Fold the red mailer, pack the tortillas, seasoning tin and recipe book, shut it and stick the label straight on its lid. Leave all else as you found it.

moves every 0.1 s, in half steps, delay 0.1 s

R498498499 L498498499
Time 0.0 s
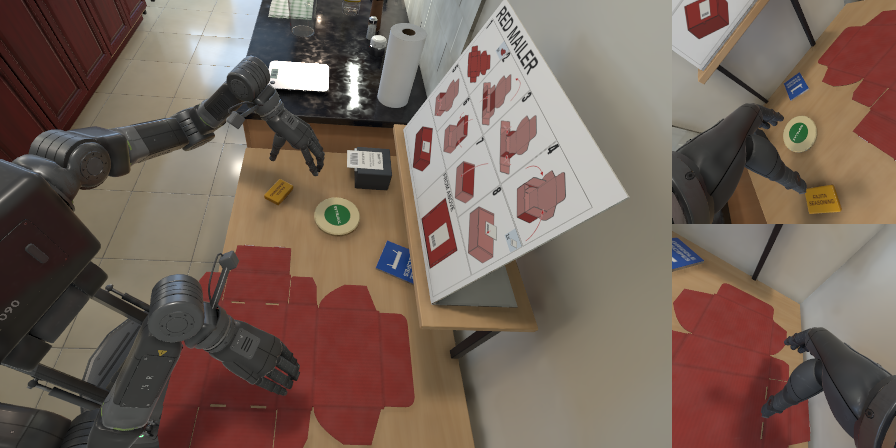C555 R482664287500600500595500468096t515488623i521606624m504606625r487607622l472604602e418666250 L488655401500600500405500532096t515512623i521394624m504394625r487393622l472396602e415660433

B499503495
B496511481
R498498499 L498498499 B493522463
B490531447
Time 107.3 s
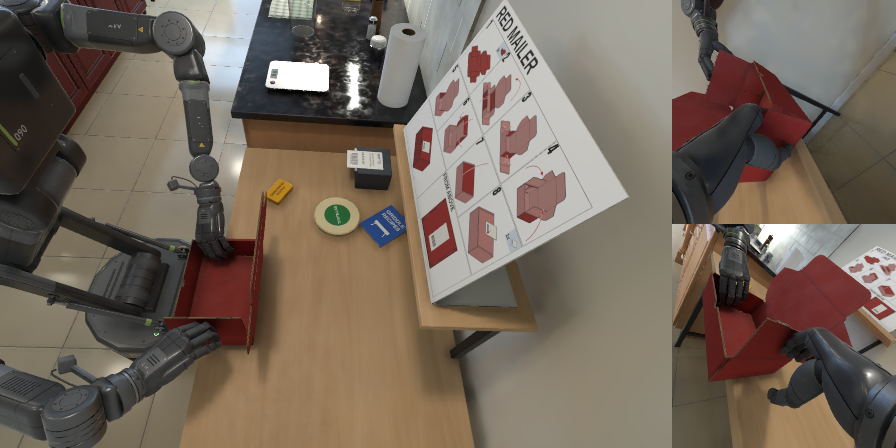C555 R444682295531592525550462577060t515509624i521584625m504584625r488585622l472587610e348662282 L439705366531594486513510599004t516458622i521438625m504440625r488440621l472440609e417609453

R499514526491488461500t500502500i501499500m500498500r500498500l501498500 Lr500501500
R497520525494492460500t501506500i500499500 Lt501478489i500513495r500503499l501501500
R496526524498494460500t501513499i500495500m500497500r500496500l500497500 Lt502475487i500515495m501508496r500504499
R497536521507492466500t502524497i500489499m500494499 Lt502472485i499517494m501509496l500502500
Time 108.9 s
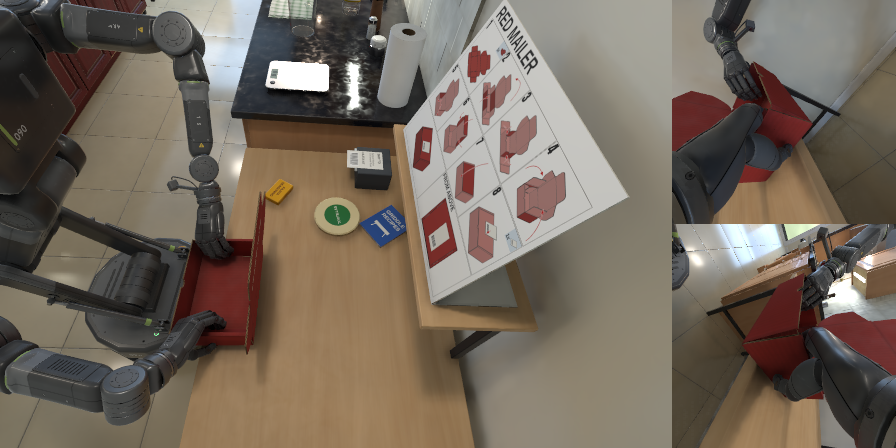C555 R446703305551584516491487599022t515533622i520571624m504571624r488571622l473574609e352668289 L439705366531594486514510599004t516458622i521439625m504440624r488441621l472441609e417609453

R498508499494488504500t503520492i500486497m500495499 L499498502498500499500
R498508499511494505500t503522491i500481495m500492498r500499500l500498500 L499498502496500500500
R498506499522498505500i500480495m501491498r500496500l500495500 L499498502494500499500
R498506499524500504500t503522491i500479495m501490498r500495500l500494500 L499498502489500500500
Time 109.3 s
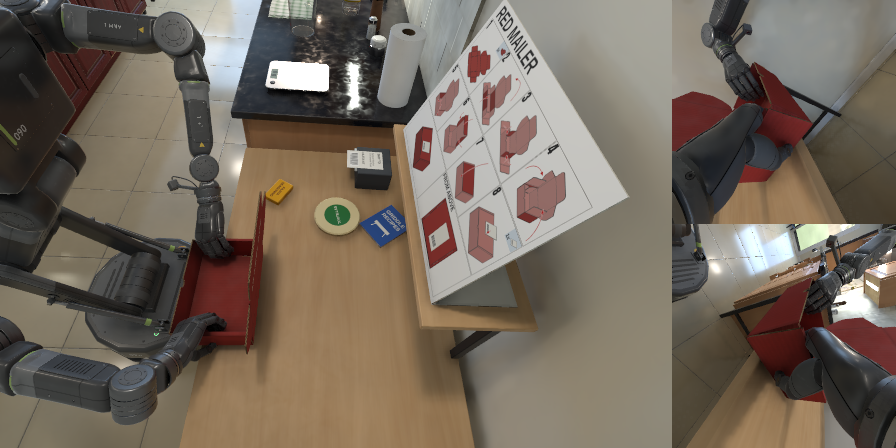C555 R446703304549585519484488598017t516537621i520571625m504569624r488570622l472572609e356666288 L439705366531594485514512598003t516458622i521439625m504440625r488441621l472442609e417610454

R497504501520500505500t503522491r500495500l500495500 L498498504487500501500
R498504505512500503500t503522491m500491498r500496500l500496500 L498498504487500501500
R498504505t504523490i500483494r500497500 L500498504487500499500t501474487i499515494m500508496l501501500
L498498504t502473486
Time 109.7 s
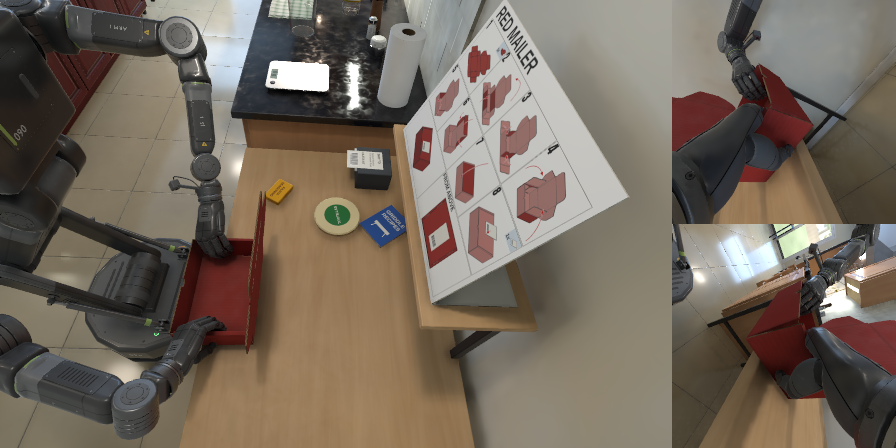C555 R446703304547584527485477596011t515539621i520565624m504565624r488565622l472566610e358666289 L439705366531593480513517598004t516459623i521440625m504441625r488442621l472441609e417615458

Ri500484495r500495498 Lt502471484i499515494l501502500
hold
hold
hold
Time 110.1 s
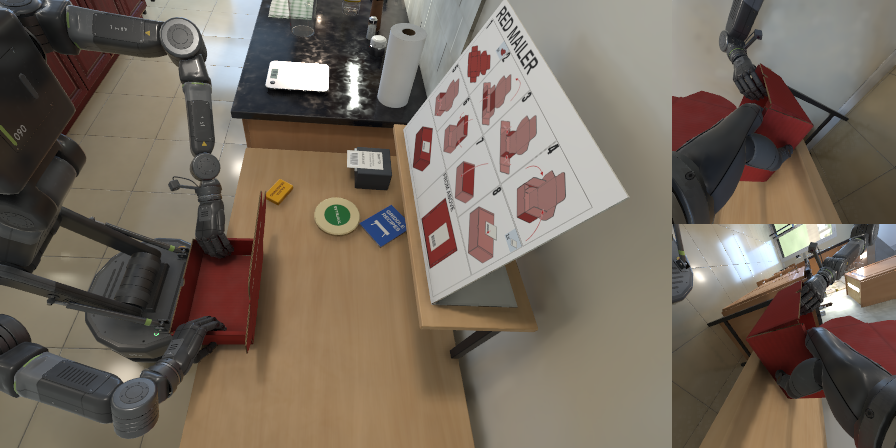C555 R446703304547584527485478596010t515539621i520564624m504564624r488563621l472565610e358666289 L439705366532593479512518598004t516459622i521440625m504441625r488441621l472441610e417616460

hold
hold
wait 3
Le495522522
hold
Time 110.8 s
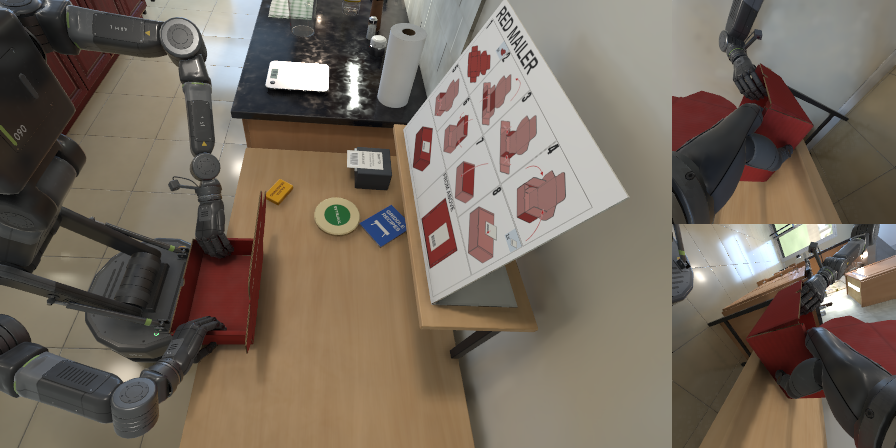C555 R446703304547584527485478596010t515539621i520564624m504563624r488563621l472565610e358666289 L439705366532593479512518598004t516459622i521440625m504441625r488441621l472441610e417616460

Le493528525
Le492530523
Rt505522490i500486495m500493497 Le492530523
Le492526523
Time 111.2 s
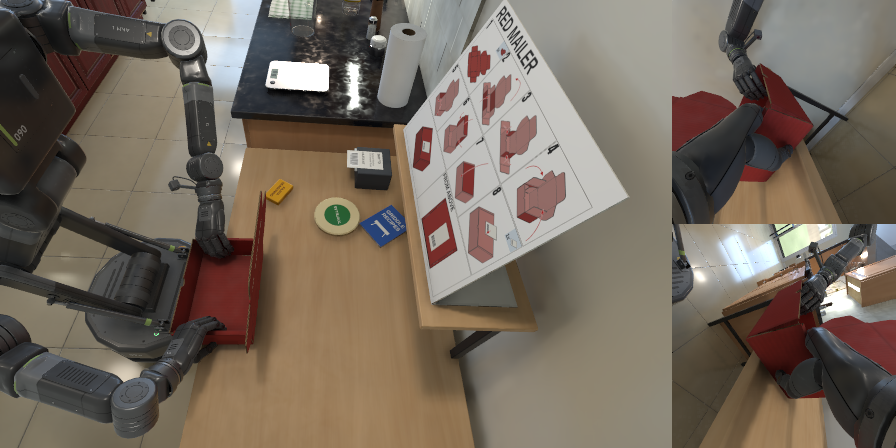C555 R446703304547584527485478596009t515539621i520563624m504563624r488563621l472565610e358666289 L439705366532593479512518598004t516459622i521440625m504441625r488442621l472441610e416618461

Le491530525
Le488538526
L499498502e485548528
Le480558530
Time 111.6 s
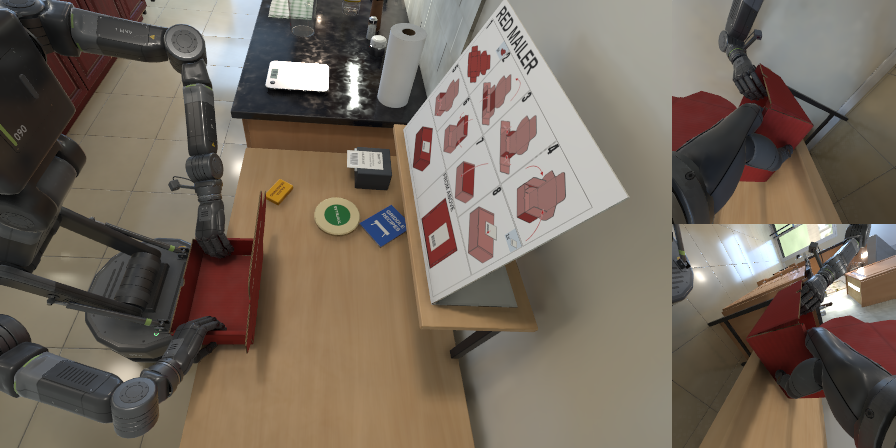C555 R446703304547584527485478596009t515539621i520563624m504563624r488563621l472565610e358666289 L439705366532593479512518598004t516459622i521440625m504441625r488442621l472441610e415623464

Le473568532
Lt502473486i499513495e465576528
Lt503471484i499514494r500504499l500503499e468564523
Lt502473486i499513495r500503499
